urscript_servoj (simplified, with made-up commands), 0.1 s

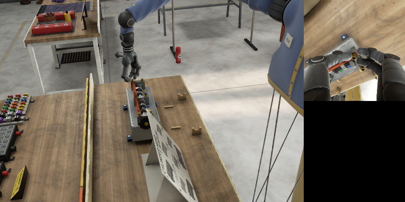R joints 107 61 -130 88 -66 9 -117, 747 -627 176, 0 0 -100, -61 -79 0, 11, tips 0 -18 159, 15 16 160, -15 16 160. Torso joints 854. Base. Camera 873 1090 1081, -12 -84 -52, -98 17 -5
servoj([1.8728, 1.0713, -2.2610, 1.5302, -1.1550, 0.1497, -2.0390])
rq_move(236)
set_thumb([0.000, -0.018, 0.159])
set_index([0.015, 0.016, 0.160])
set_middle([-0.015, 0.016, 0.160])
set_torso([0.854])
set_base([0.000, 0.000, 0.0000])

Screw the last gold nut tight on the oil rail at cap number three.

servoj([1.8990, 1.0525, -2.3149, 1.5323, -1.1211, 0.1678, -2.4494])
rq_move(235)
set_thumb([0.000, -0.019, 0.159])
set_torso([0.856])
set_base([0.000, 0.000, -0.0001])
